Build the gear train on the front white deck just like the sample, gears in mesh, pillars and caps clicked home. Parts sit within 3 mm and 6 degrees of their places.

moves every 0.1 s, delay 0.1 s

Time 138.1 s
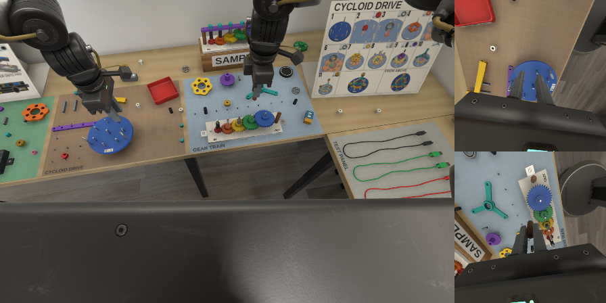C565 R522624356500600500506500400013e574531333 L417631340500600499514499401024e373535307

hold
hold
R493499496 L492499497
R484500493500499500500 L481500496
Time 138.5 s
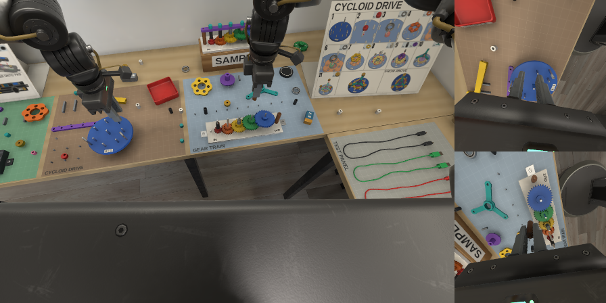C565 R522624356500600500506500400013e573531334 L416631340500600500514500401024e373535307

R471501487500498500500 L465500492
R460500481500496500500 L452500487
R452499476500496500500 L444500484500499500500
R448499475500495500500 L441500483e467502459
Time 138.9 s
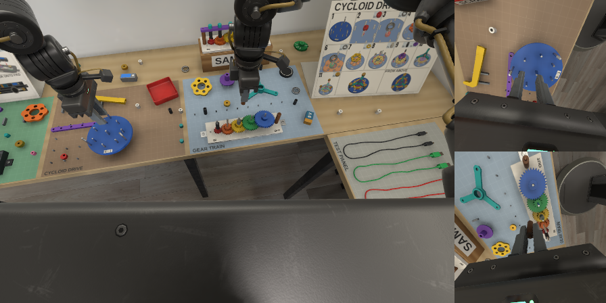C565 R509624350500600500510500400013e563531334 L401631335500600499515499401024e363536296

R447499475500495500500 L440499484e470501458
R449502476500495500500 L440499484e473502458
R459515480500496500500 L440500484500499500500e477505460
R471528486500497500500 L439500483
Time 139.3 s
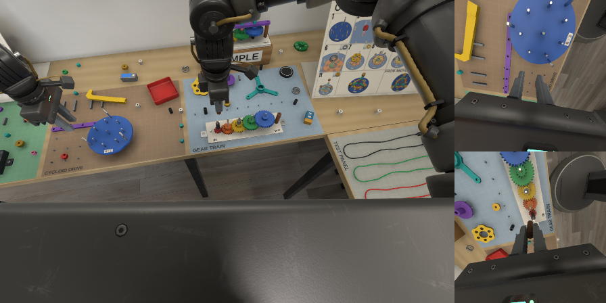C565 R492625342500600500515500401013e549532332 L381631330500600499515499401024e355536284

R486536493 L440499484
R495534498 L441500484500499501500
R500525500 L441502485
R501516500501500501500 L442507485
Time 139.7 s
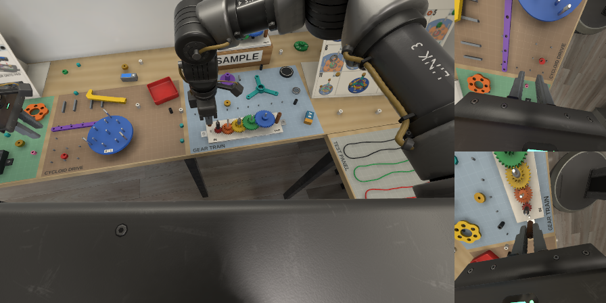C565 R486638339500600499517499401013e540542331 L356631323501600500517500401024e347540267

R501508500 L449520486501499501500
R500504500 L460534489
R500502500 L476541494e500518503
L489539498e501517508
